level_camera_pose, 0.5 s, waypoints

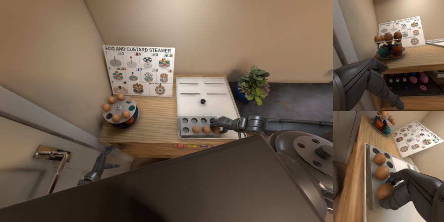R 279 589 221, 0 100 0, -75 0 66, 37, tips 13 16 105, 20 65 105, 5 65 105, -8 33 55, -18 33 50. L -265 622 85, 48 78 41, 33 27 -90, 81, tips 13 10 103, 18 -89 104, 3 -90 105, -11 -90 102, -24 -88 86. Base. Head -15 60. Camera 631, 0 87 50, 100 0 0
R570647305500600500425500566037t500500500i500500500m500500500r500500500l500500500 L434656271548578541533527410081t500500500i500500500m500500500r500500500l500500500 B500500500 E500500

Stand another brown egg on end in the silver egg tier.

R567632307500600500423500564020t500512498i499493499m500491499r500500496l501501497
